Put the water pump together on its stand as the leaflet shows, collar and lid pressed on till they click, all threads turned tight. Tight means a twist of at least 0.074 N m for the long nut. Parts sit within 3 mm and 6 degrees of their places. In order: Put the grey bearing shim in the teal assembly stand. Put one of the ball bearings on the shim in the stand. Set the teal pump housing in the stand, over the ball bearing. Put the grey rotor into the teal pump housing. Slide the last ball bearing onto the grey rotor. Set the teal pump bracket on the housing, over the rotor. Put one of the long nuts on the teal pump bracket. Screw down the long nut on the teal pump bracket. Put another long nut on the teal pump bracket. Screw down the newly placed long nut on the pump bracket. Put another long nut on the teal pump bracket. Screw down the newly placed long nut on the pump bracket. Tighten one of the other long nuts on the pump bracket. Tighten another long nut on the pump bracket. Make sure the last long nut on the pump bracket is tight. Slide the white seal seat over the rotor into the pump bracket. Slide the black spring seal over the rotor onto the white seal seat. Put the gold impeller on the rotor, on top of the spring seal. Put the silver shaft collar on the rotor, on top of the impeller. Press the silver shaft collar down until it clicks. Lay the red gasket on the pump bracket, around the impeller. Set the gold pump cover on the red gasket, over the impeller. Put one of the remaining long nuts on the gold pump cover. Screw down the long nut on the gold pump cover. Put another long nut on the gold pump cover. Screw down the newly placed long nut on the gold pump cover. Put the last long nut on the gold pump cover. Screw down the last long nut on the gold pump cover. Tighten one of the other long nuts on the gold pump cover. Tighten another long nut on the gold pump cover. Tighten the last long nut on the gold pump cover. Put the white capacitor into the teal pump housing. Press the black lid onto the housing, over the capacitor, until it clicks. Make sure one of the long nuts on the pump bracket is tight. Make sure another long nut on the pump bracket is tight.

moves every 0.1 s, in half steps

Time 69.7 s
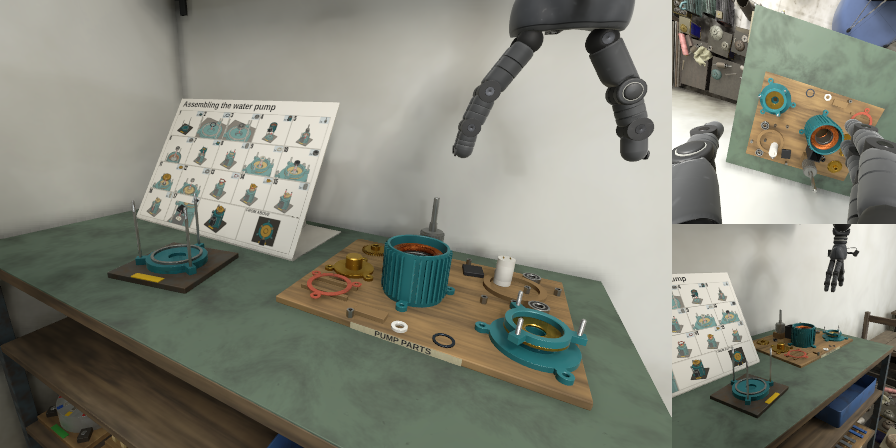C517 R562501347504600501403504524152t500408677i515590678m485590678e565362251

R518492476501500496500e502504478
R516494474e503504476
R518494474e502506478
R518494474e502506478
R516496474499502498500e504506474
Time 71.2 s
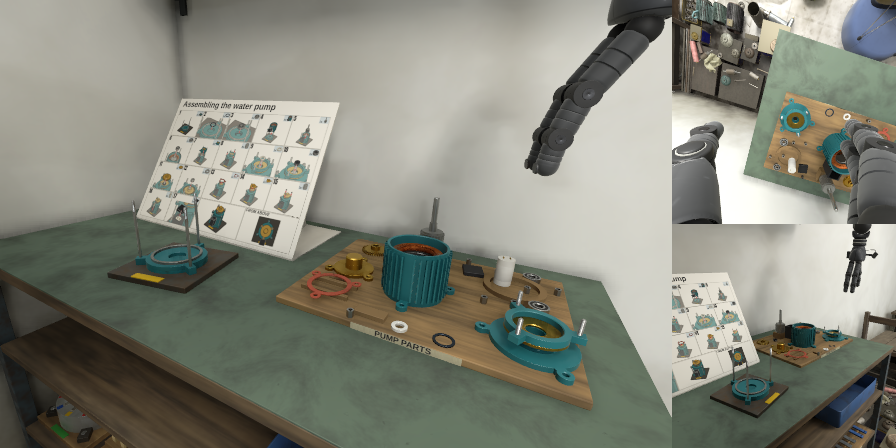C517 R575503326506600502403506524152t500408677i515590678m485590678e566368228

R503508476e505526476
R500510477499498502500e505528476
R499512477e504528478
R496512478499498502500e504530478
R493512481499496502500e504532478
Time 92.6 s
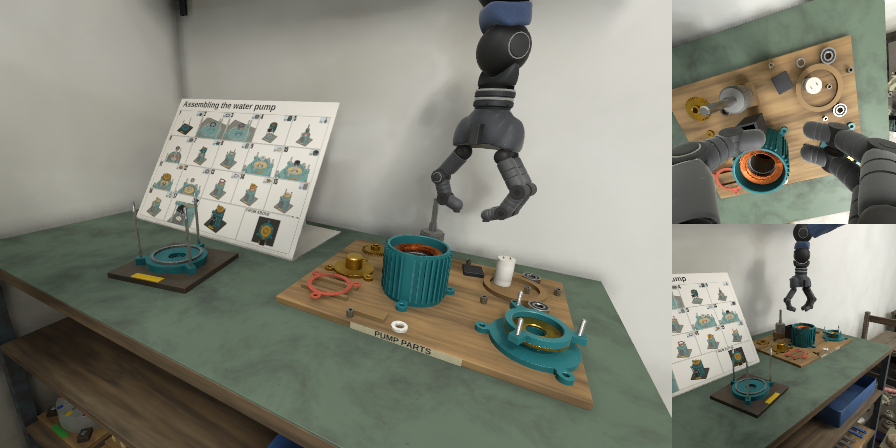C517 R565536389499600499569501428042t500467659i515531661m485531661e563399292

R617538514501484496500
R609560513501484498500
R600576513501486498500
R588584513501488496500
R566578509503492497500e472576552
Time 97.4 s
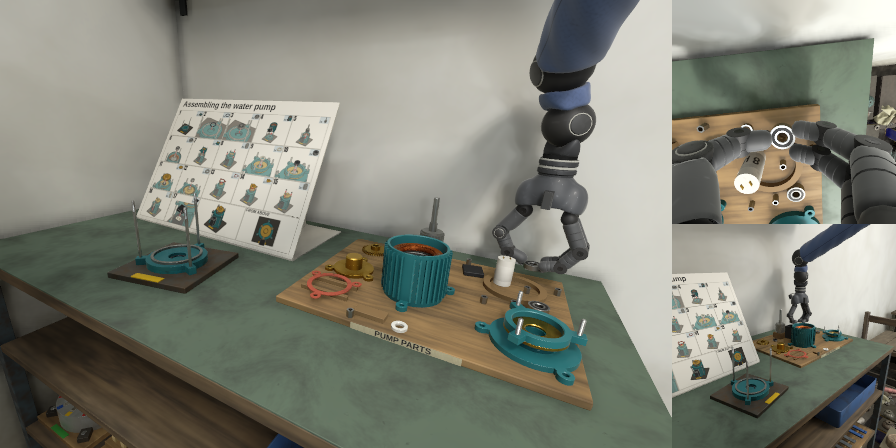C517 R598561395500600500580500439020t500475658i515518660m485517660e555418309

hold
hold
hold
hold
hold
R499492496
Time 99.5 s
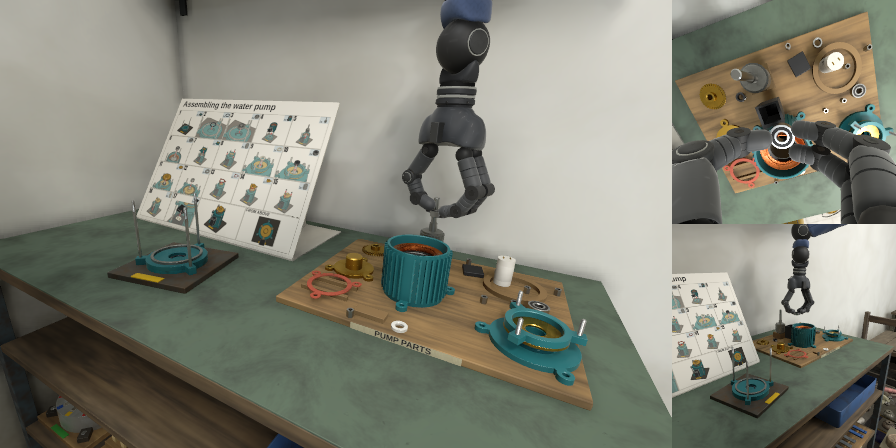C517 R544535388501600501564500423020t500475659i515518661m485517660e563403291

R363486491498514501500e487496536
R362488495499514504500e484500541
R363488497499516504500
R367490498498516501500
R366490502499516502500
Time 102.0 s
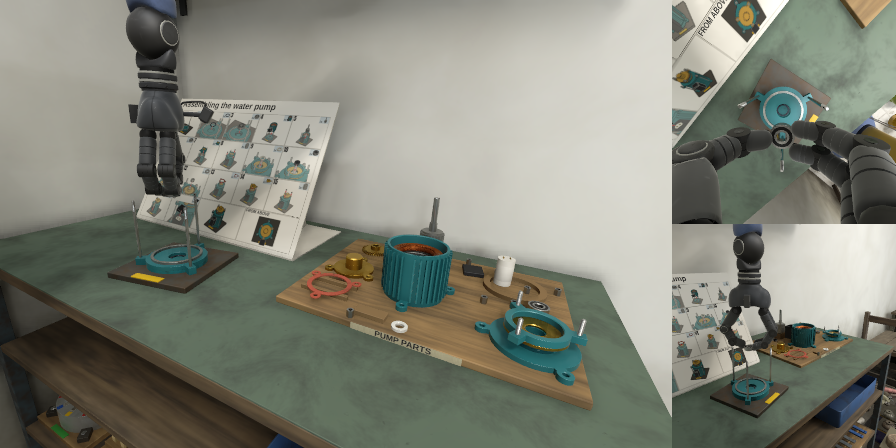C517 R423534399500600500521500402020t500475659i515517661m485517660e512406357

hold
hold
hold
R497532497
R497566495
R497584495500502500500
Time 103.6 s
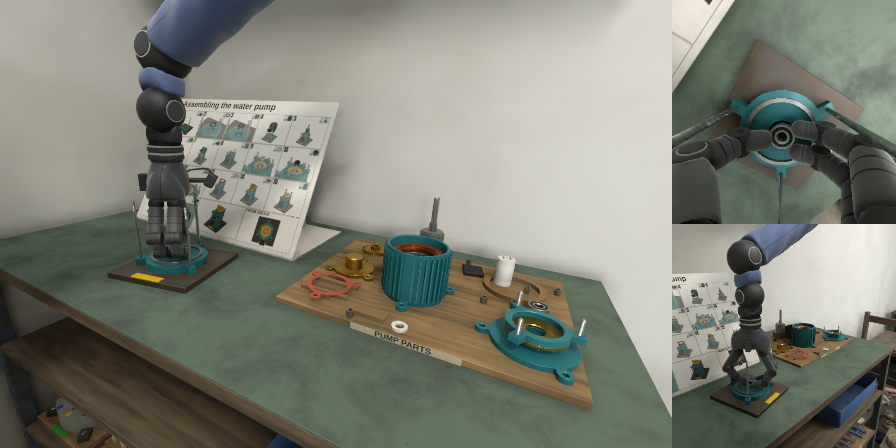C517 R423565399500600499520500402020t500475659i515518661m485517660e508425359

R498512499
R496504499
hold
hold
hold
Rt500504498i500497498m500497499
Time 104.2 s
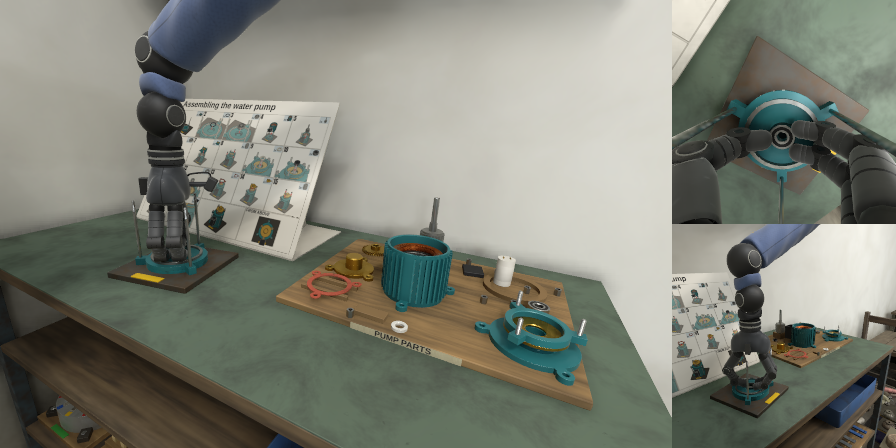C517 R423566399500600500520500402020t500475659i515518661m485517660e507426359

Rt500500501i500499500m500499500
Rt500498500i500502500m500502500
Rt500497500i500503500m500503500
Rt500495500i500505500m500505500
Rt500494500i500509500m500508500
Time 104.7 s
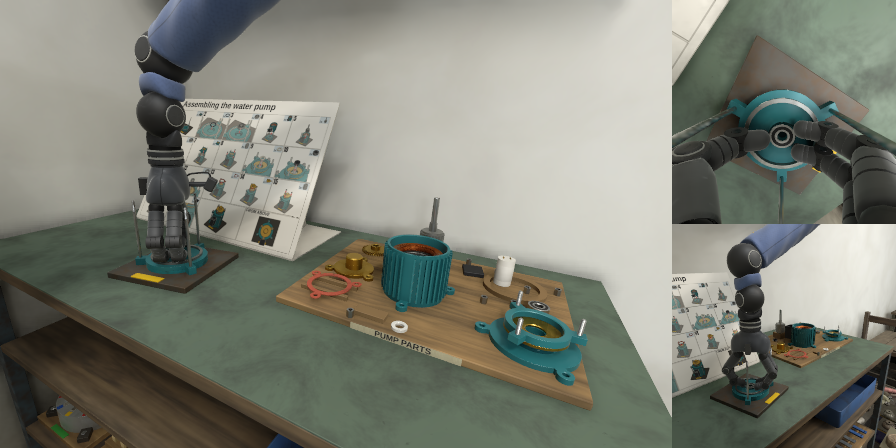C517 R423566399500600500520500402027t500471659i515521660m485521660e507426359

Ri500508500m500507500
Ri500507500m500506500
Rt500495500i500503500
Rt500499500i500501500m500502500
Rm500501500
hold
Rt500503500
Rt500506499i500497499m500498499
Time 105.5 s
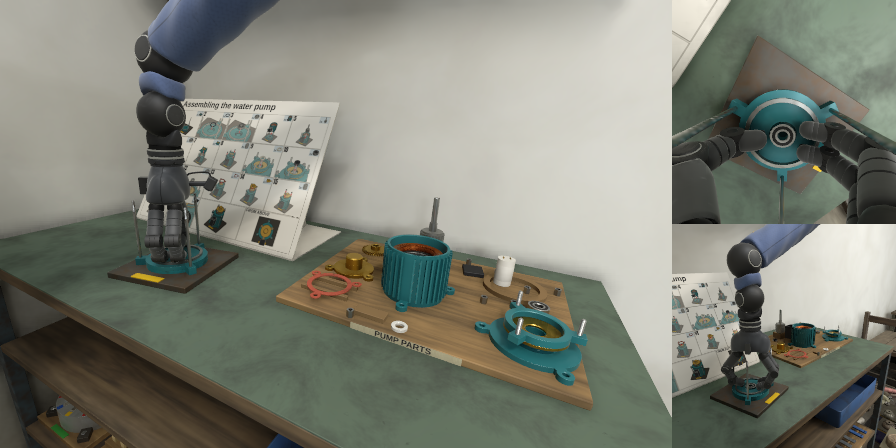C517 R423566399499600500520500402035t500469658i515527660m485526659e507426359

Rt500508498i500495498m500495498
R499500498t500507498i500495498m500495498
R499480498t500499501i500502501m500502501
R499446498t500497502m500504502
R498416499t500497502
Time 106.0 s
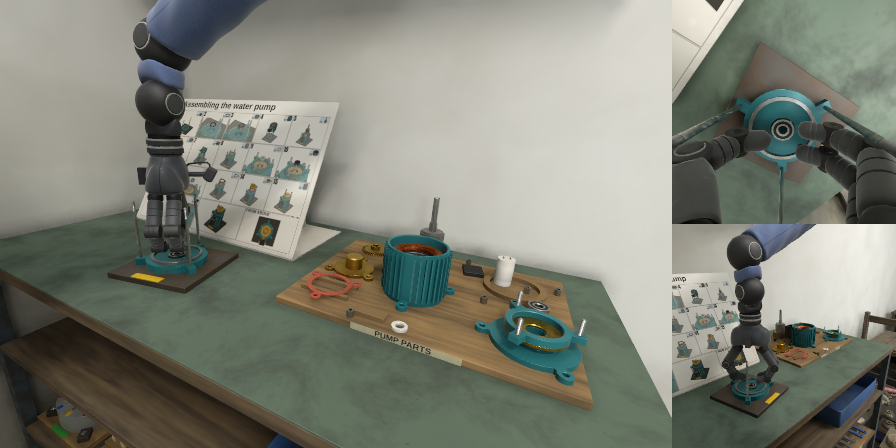C517 R423559399499600500520500402030t500473658i515526659m485526659e509423358

R498402499
R503398497e516436494
R511394497499496498500
R535398494498492499500t500493500i500508500m500508500
R566410488498488499500t500489506i500516512m500516512
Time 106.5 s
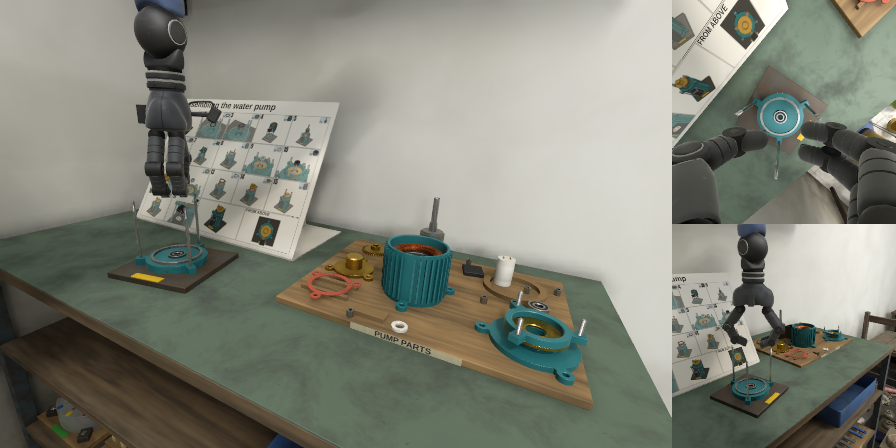C517 R429532398500600500524500403040t500468659i515531660m485531661e516406355

R595434482498482499500t500482516i500518516m500517516e574446439
R613468479498478499500t500474516i500523514m500523514e579464430
R619492477498476499500t500471510i500524507m500524507
R622504476498476499500t500476503i500524503m500525503
R621506478500476500500
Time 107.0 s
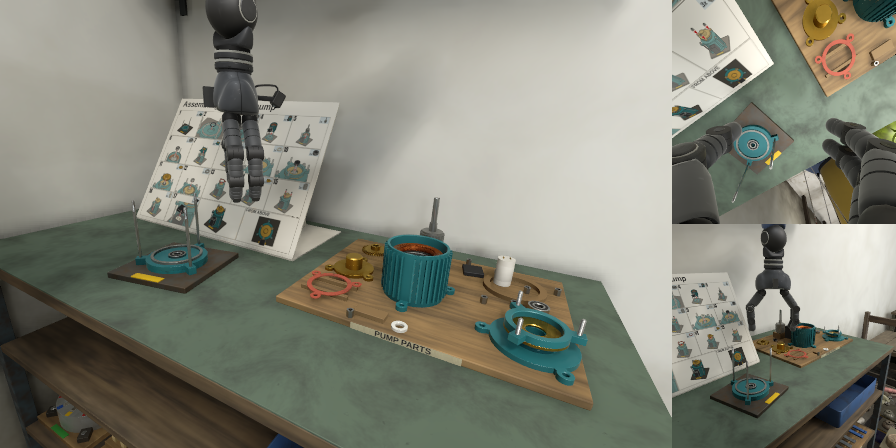C517 R461527392499600500544500410116t500430677i515568678m485568679e537397335

R621506478501476498500t500494499i500508500e566494417
R622506476501476498500e560494418
R619506477501478498500e555500418
R622510476501478498500e548502422
R621512478501476498500
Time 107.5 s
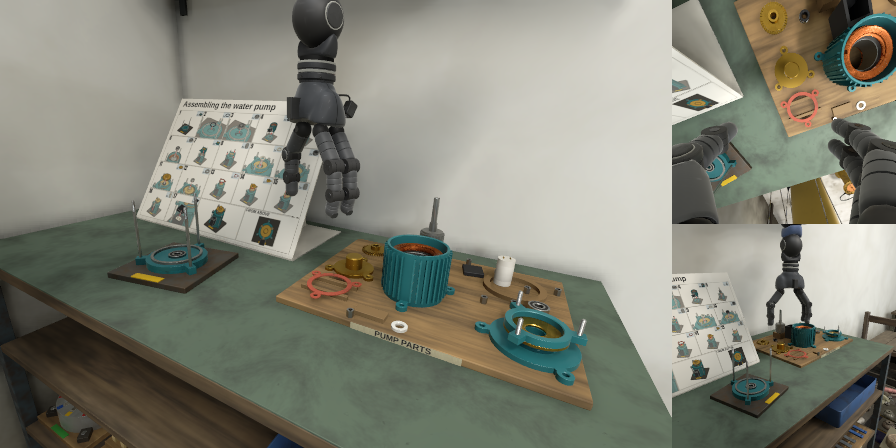C517 R491529387500600500561500421123t500427677i515572678m485572678e553396312

R621512478500476500500
R621512478498478499500
R622514476499478498500e529504436
R619518477501476498500e527518437
R602522480501480498500e522536446
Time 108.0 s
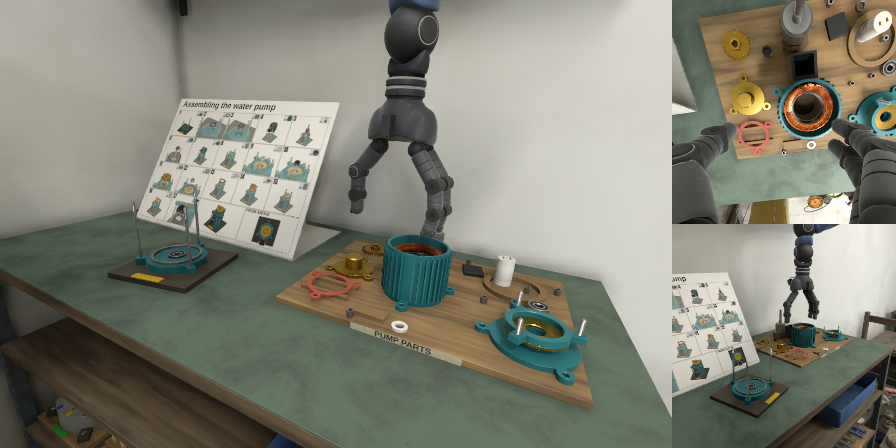C517 R528534380499600499579500438123t500426677i515572678m485572678e563398293

R575530485501486498500e514532467
R543526490501492498500e506520485
R516510496e500504500
Re499504502
hold
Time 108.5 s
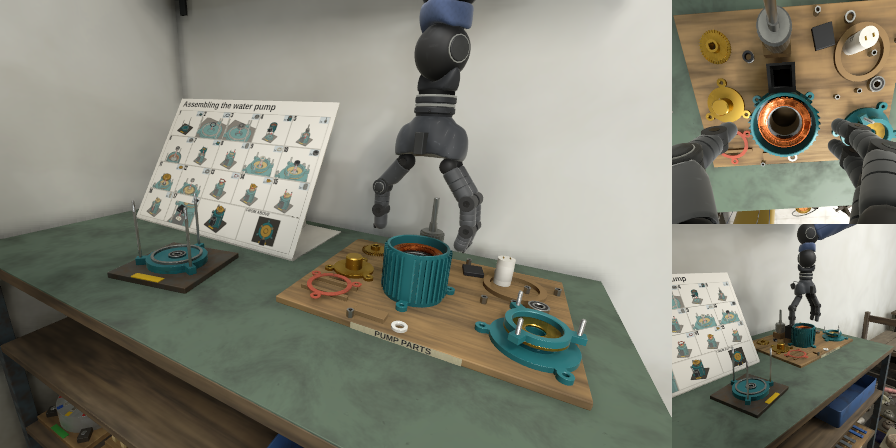C517 R536539379500600499582500442123t500426677i515572678m485572678e564402288

hold
hold
R496526501
R495554503
R498554501
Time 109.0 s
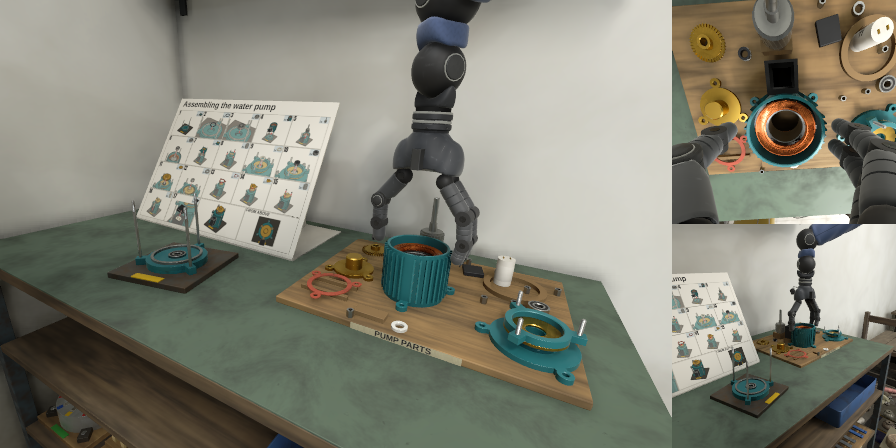C517 R536547379500600499582500442123t500426677i515572678m485572678e564405290

R498534499
R497514495
R497500497
hold
Rt500506500i500496500m500497500
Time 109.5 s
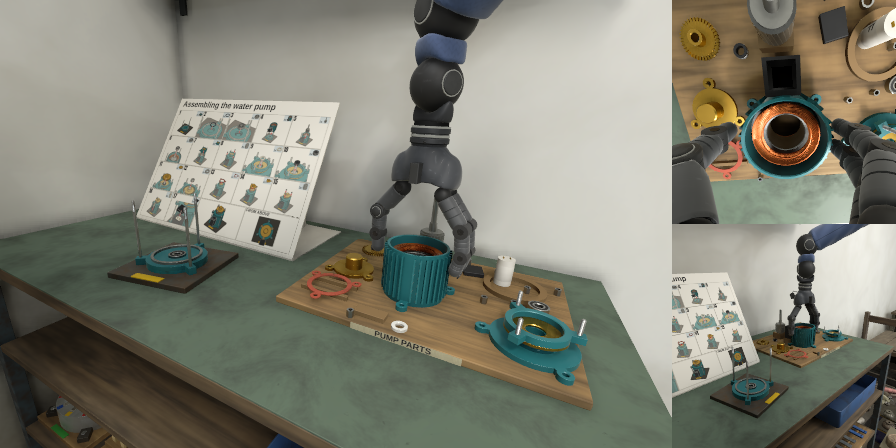C517 R536550379500600500582500442123t500427677i515572678m485572678e563407291

R498498499t500507500m500496500
Rt500505500i500495500
Ri500495500m500496500
Ri500495500m500496500
Rt500501500i500495500m500496500
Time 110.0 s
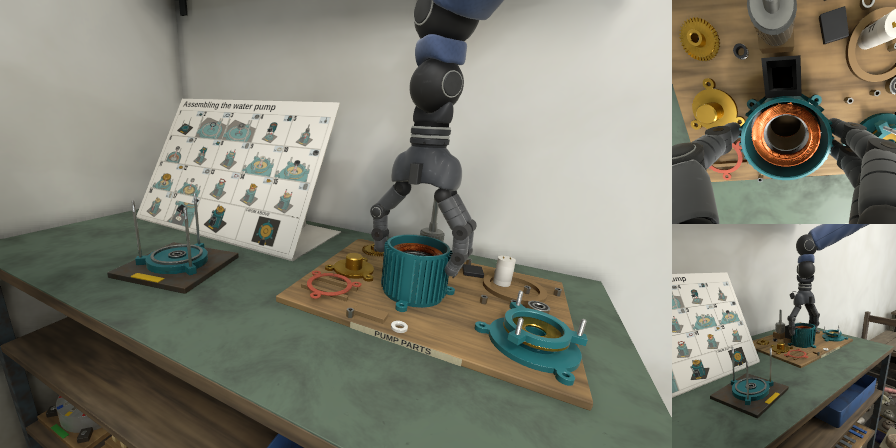C517 R536550379500600500582500442110t500433677i515564678m485566678e563408291

Rt500502500i500495500m500496500
Rt500503500i500495500m500496500
Rt500503500i500495500m500496500
Rt500503500i500500501m500496500
Rt500503500i500501500m500495500
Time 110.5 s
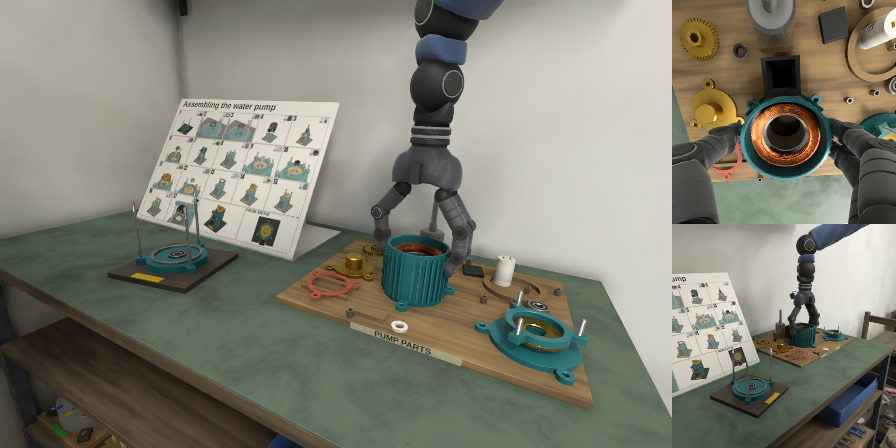C517 R536551379500600500582500442102t500437677i515561678m485562678e563408291

Rt500504500m500501500
Rt500504500m500501500
Rt500503500
Rt500503500
hold
Rt500498500
Rt500508500i500491500m500491500
Rt500520499i500483500m500483500
Rt500528497i500477499m500477499
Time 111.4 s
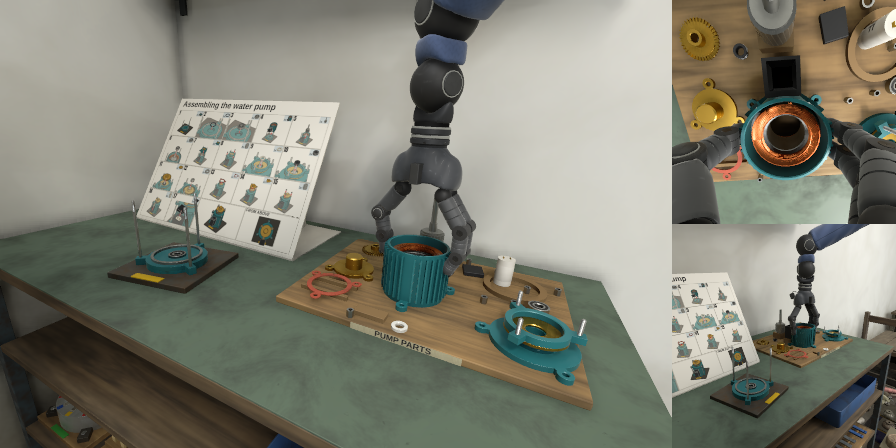C517 R536550379500600500582500442095t500443677i515559678m485561678e563408291

hold
R496492499t500529496i500477499m500476499
R496486499t500528496
R498476499
R498466499t500529496
R496458499
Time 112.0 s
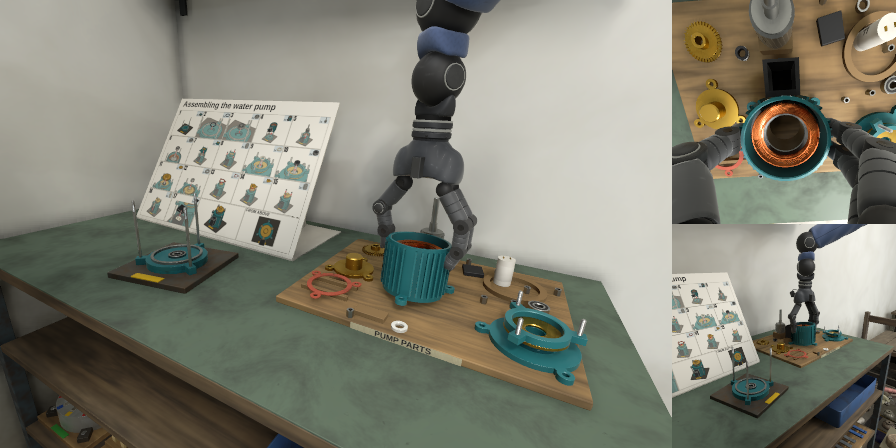C517 R537547379500600500582500442094t500443677i515559678m485560678e564407290

R494450498
R496462499
hold
hold
hold
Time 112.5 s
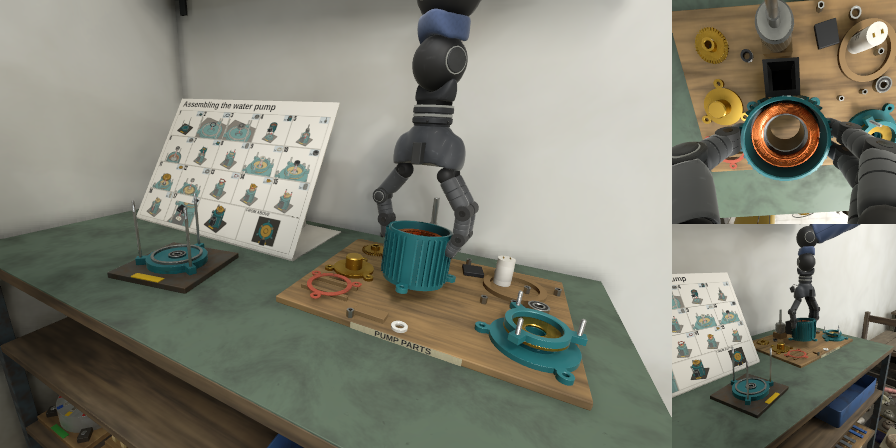C517 R536543379500600499582500442094t500443677i515559678m485560678e564405289

hold
R497488497
R497486497
R497486497e499496502
Re498494499
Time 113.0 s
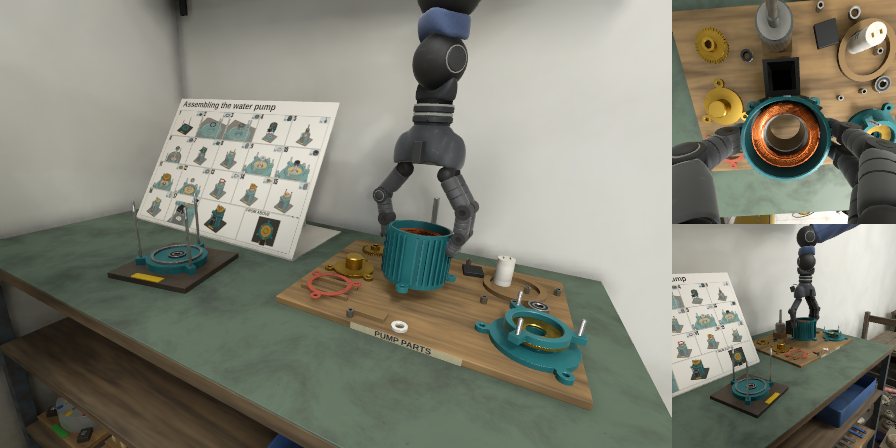C517 R536542379500600499582500442094t500443677i515559678m485560678e564404289

hold
hold
hold
R472472502502520499500
R444454506502540499500
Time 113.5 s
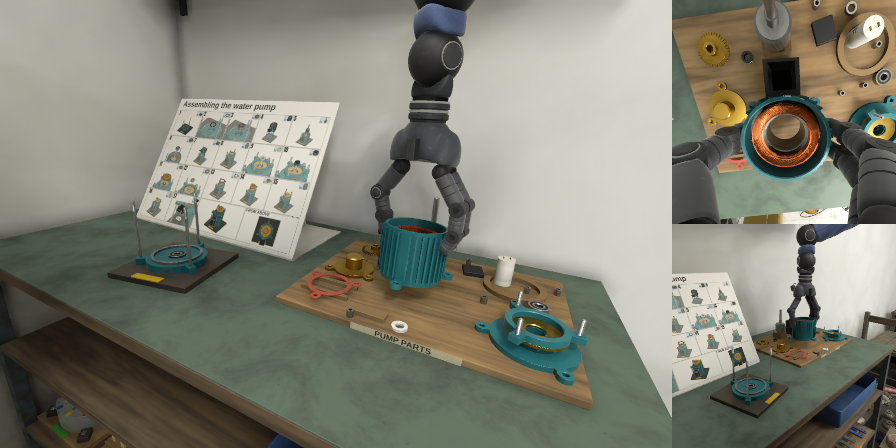C517 R533540380500600500575500434094t500443677i515559678m485560678e564404289

R419442512501556498500
R408442516501566498500
R401446519501570498500
R404452515501568498500
R404454515501568498500
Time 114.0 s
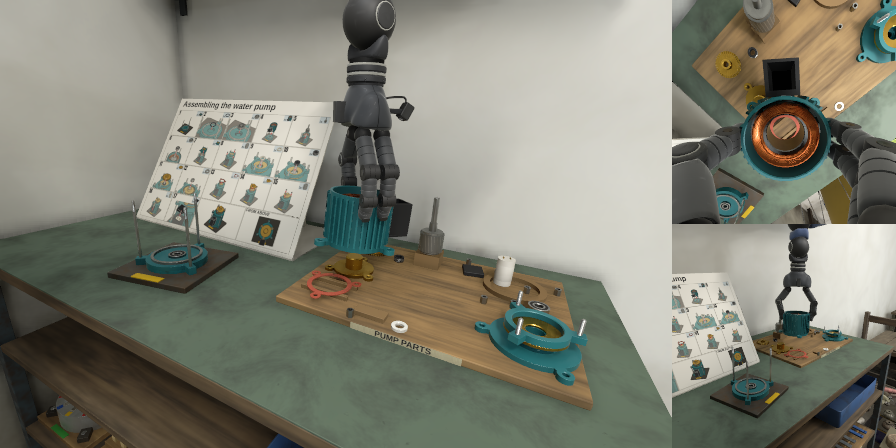C517 R509529384502600500523500403094t500443677i515559678m485560678e561403298

R404454515501570498500
R404456515500570500500
R401458517498570499500
R399456516499572498500e461490570
R397456517499572498500
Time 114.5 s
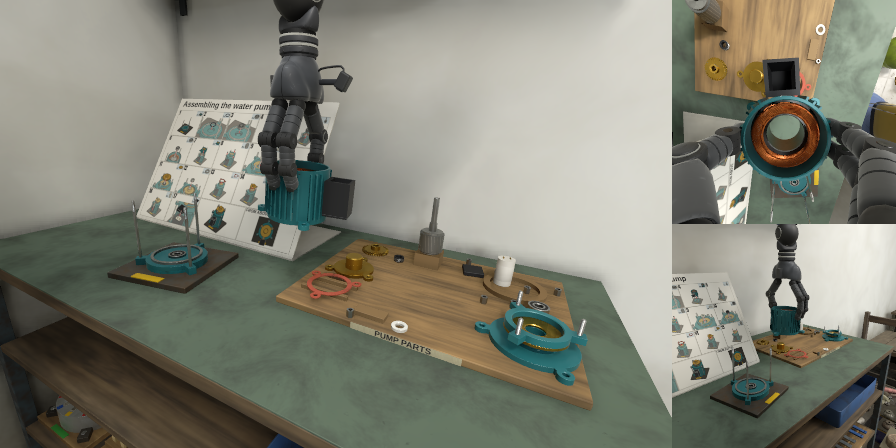C517 R483519389503600499456500410094t500443677i515559678m485560678e552402315

R399458516498572499500
R402460515498570499500e453482565
R404462513498570499500e447460568
R403460517498570499500e443454566
R401466519498572499500e444474563
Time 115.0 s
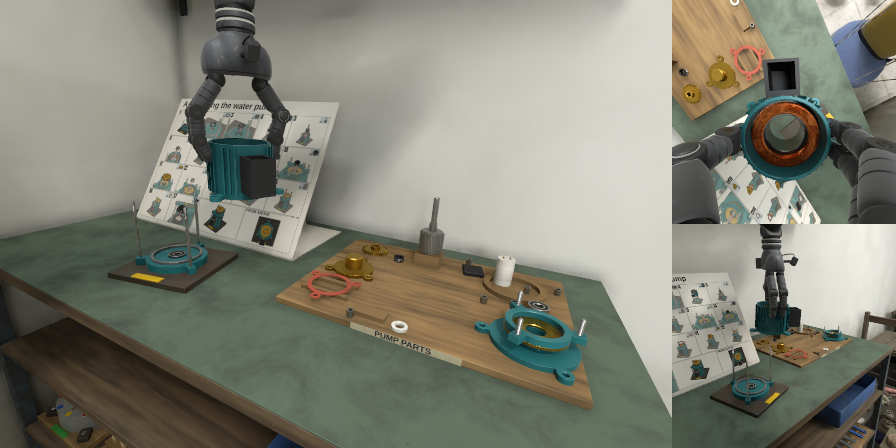C517 R456511394501600496410500457094t500443677i515559678m485560678e538395334

R395476517498576499500e442500562
R393486516498580499500e440516562
R389498517498582501500e436524560
R393510516498578501500e440528555
R419518512499558502500e453512540
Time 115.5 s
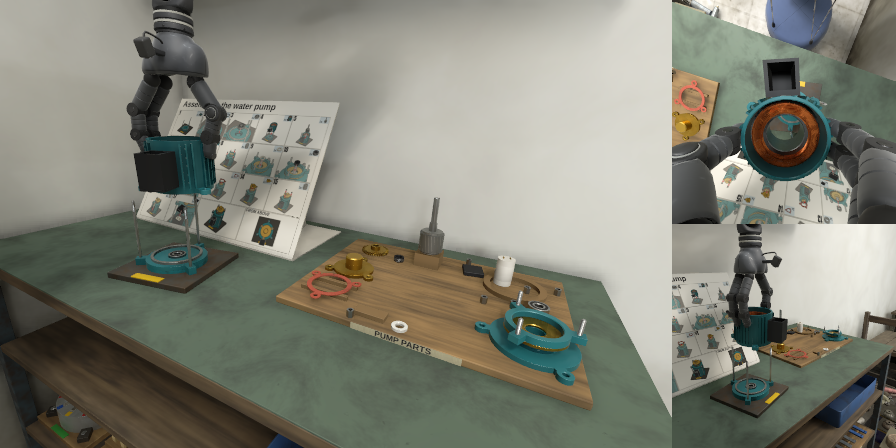C517 R428513399498600494404500529094t500443677i515559678m485560678e520399351

R450520506500536500500e467498526
R479510502500516500500e486496511
R494496498501504502500
hold
hold
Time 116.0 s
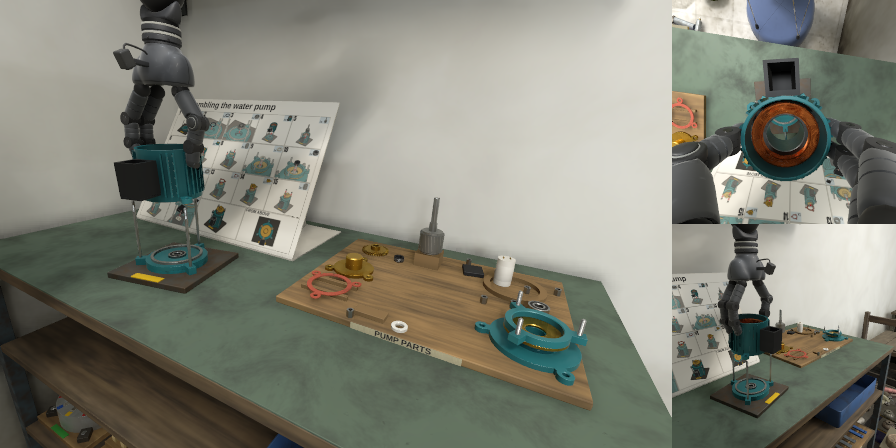C517 R424516400497600495408499539094t500443677i515559678m485560678e516399354

hold
hold
R496490501498500499500
R498492501
hold
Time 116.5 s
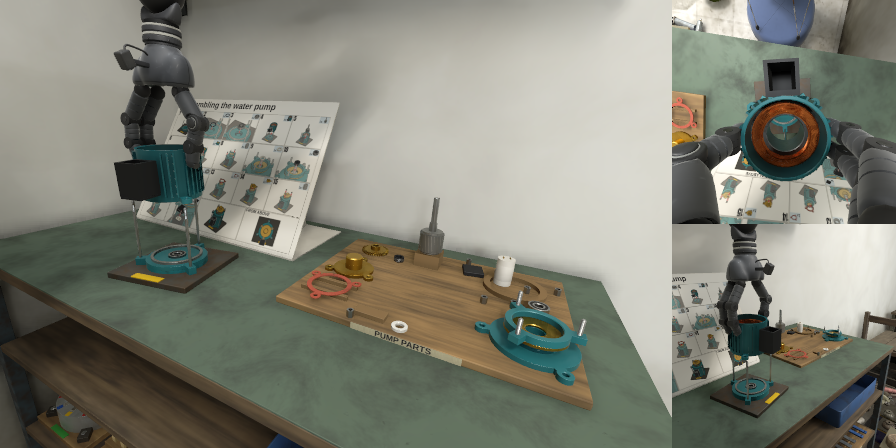C517 R424517400497600494408499539094t500443677i515559679m485560678e515399355

R499490498
hold
hold
R495496494497498503500
R495504490494498505500
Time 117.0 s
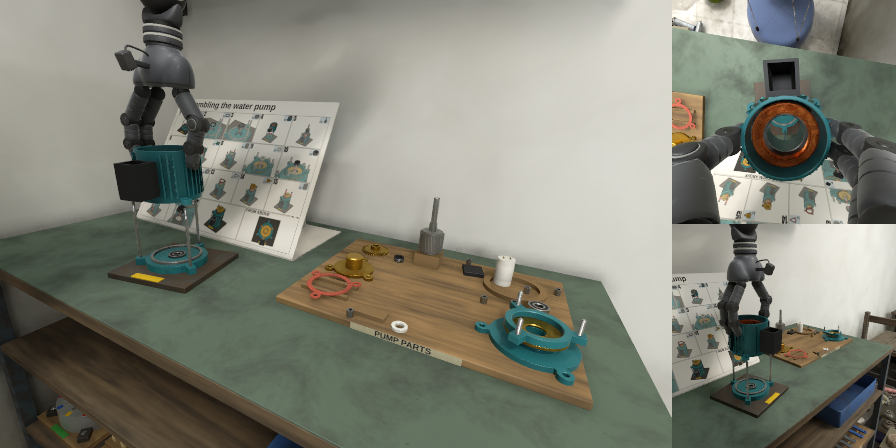C517 R424517400496600493408499539094t500443677i515559678m485560678e516399354

R497510491e495476503
R497508495e490466505
R496500499e495482503
hold
hold
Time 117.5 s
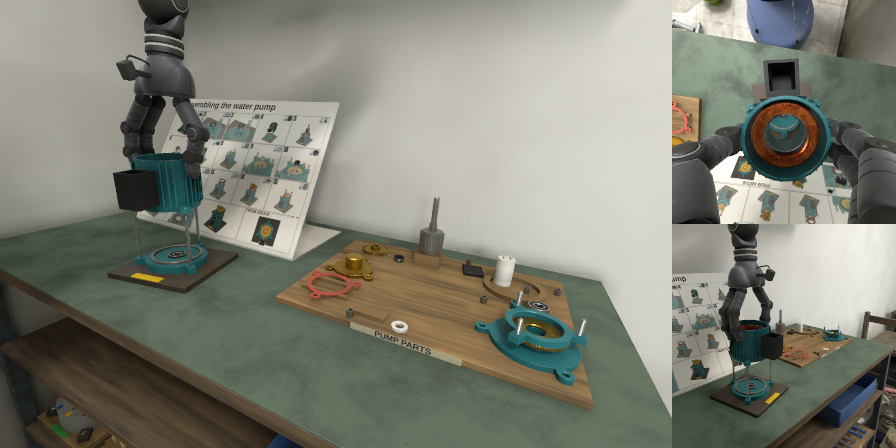C517 R423520399495600492408498539094t500443677i515558678m485560678e514396355

hold
hold
hold
R496510499
R497532497
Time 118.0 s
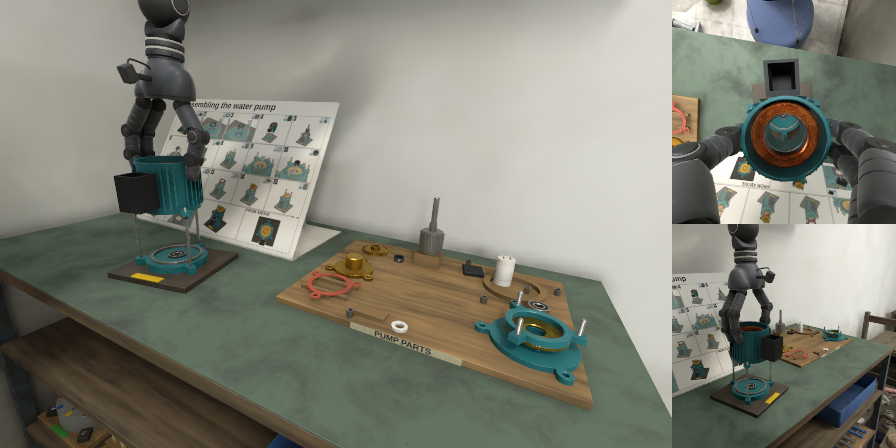C517 R423523399495600492408498539094t500443677i515558679m485560678e514397356

R497546497
R498544499
R498542499
R499542498e496526505
R497542497
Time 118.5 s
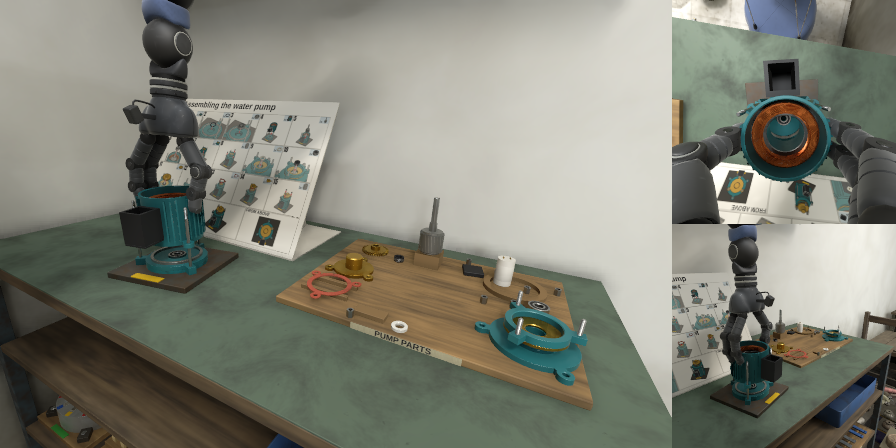C517 R423538399495600492408499539094t500443677i515558678m485560678e512406357

R497538497
R499526498
R499512498
R498506499
R498504499
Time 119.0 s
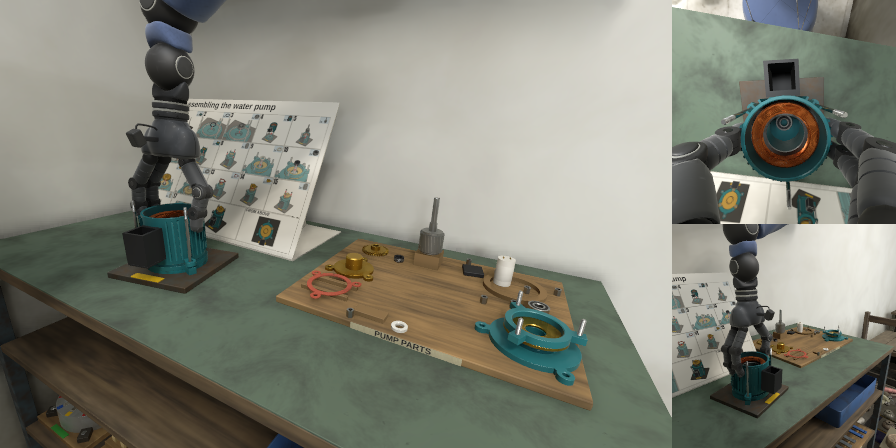C517 R424546399495600492408498539094t500443677i515558678m485560678e511412358

hold
R497492497
R497492497
hold
R497500497t500523498i500485500m500484500
Rt500516501i500487501m500488501
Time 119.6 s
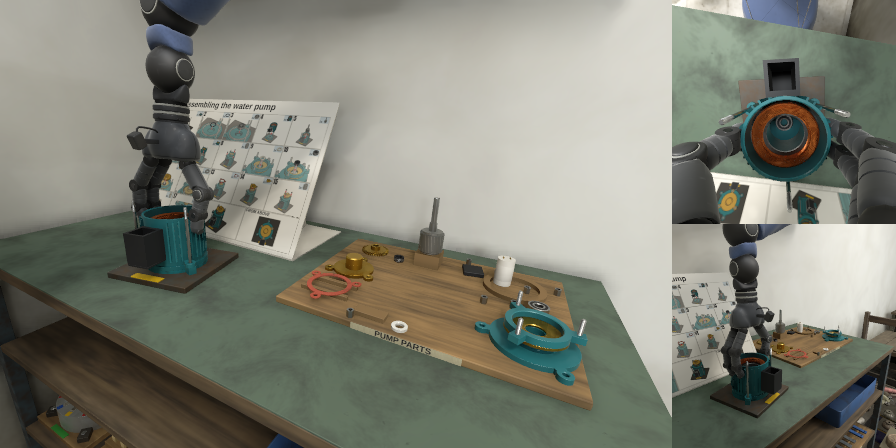C517 R424547399495600492408498539094t500442677i515559678m485560678e511413358

Rt500498505i500502504m500500504
Rt500478503i500521502m500520502
Rt500468498i500529499m500527499
Rt500474496i500521497m500520497
Ri500513497m500512497
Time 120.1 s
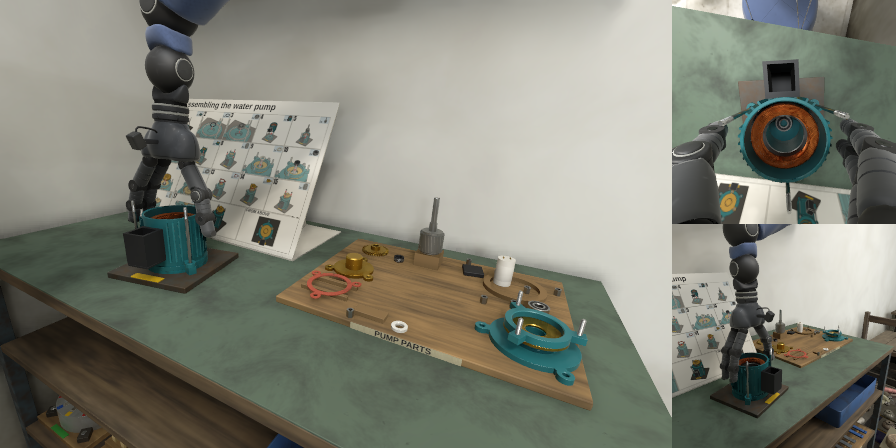C517 R423547399495600492408498539151t500411678i515585679m485585679e511413358

Rt500495498
Rt500498500m500504499
R499490498t500498500
R504460499
R514430502t500504500i500496500m500496500
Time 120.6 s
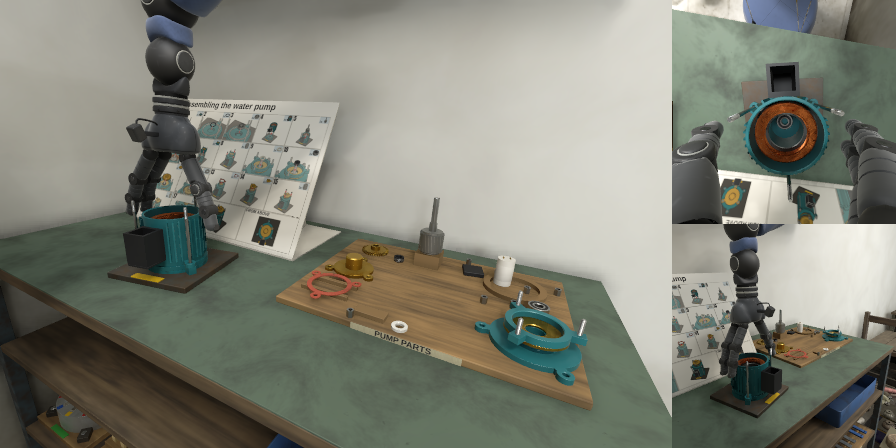C517 R424541399495600492408498538152t500408677i515590678m485590678e512411357

R546414505502500499500t500512500i500488500m500488500
R579418507i500489500m500488500e557436456
R605432510501500498500t500509499i500490499m500489500e561440447
R613450513t500507499i500490499m500489499e563460443
R619470512501500498500t500507500i500489500m500489500e559480442
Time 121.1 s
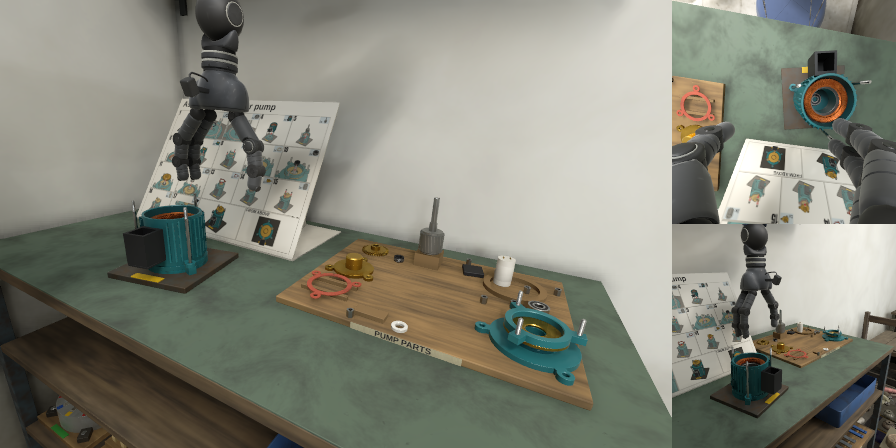C517 R449524402495600494408498538124t500424677i515572678m485570678e527397345

R623480514t500506500i500488500m500488500e560484438
R626488512501500496500t500507500i500488500m500487500e555490441
R626488512503500497500t500507500i500488500m500488500e545492447
R623488514503500497500t500508500i500488500m500488500e543492448
R624492512t500509500i500488500m500488500e537500453
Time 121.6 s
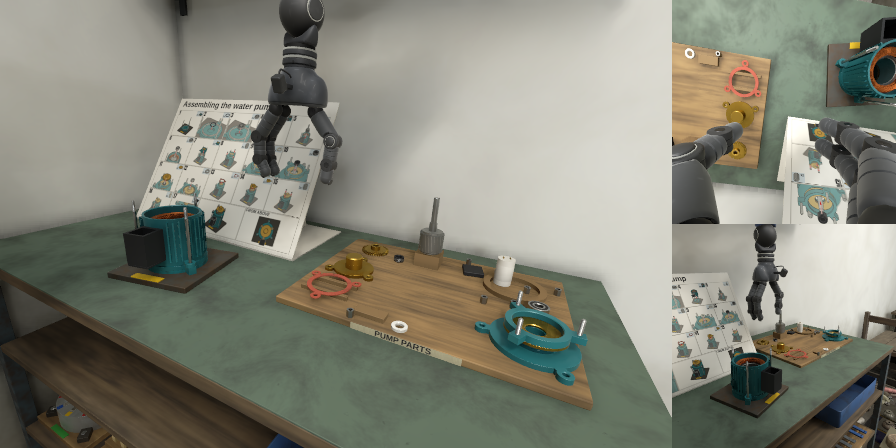C517 R484521406496600496408498538095t500435677i515553678m485552678e542393329

R626490512503500497500t500509500i500488500m500488500e535496452
R626494512t500510500i500488500m500488500e529498459
R625494514503500497500t500510500i500488500m500488500e526500462
R623498514t500510500i500488500m500488500e519504472
R623504514503500497500t500511500i500488500m500488500e515506477
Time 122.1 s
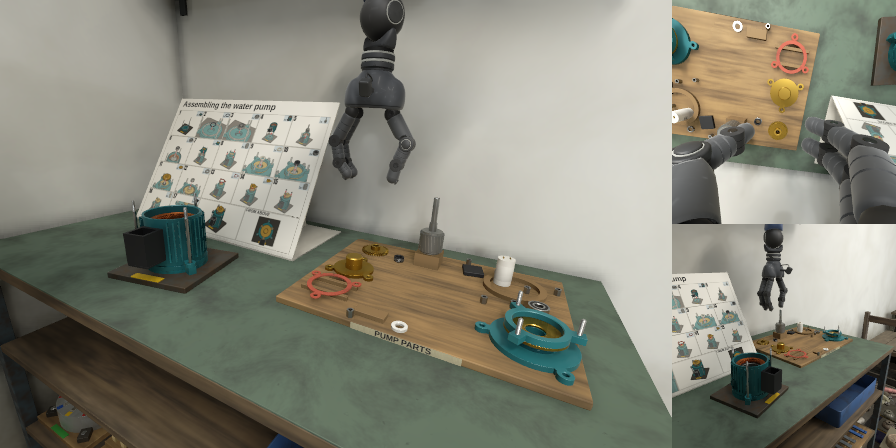C517 R519521409497600497407498538061t500451677i515535678m485533678e550392317

R624506512504500495500t500512500i500488500m500488500
R624508512t500512500i500488500m500488500
R620512510503500497500t500513500i500490500m500495500
R596516508503500497500t500513500i500495500m500495500
R567518505t500513500i500496500e498516506
